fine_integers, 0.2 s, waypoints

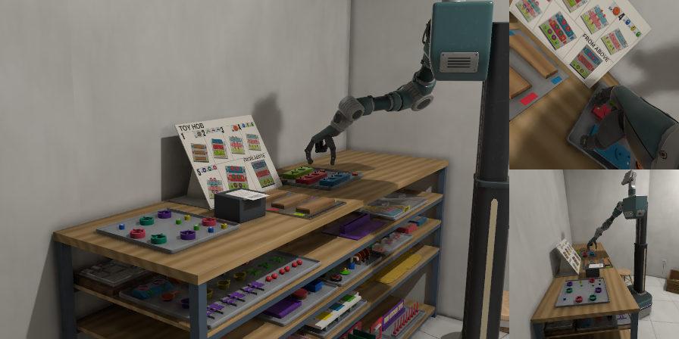R 465 -189 110, -1 0 -100, 99 -17 -1, 68, tips 15 6 124, 24 88 126, 6 89 125, -10 40 66, -21 39 60. Base. Camera 139 1825 484, 27 -94 -20, -96 -28 0
46539,-18940,11013,-23987,-20170,189,6793,1494,557,12436,2357,8817,12558,599,8885,12534,-968,4037,6639,-2115,3879,5974,0,0,0

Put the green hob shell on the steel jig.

51235,-27992,10013,-24395,-19727,203,6834,1505,526,12436,2395,8789,12560,601,8866,12532,-980,3975,6648,-2142,3873,5930,0,0,0
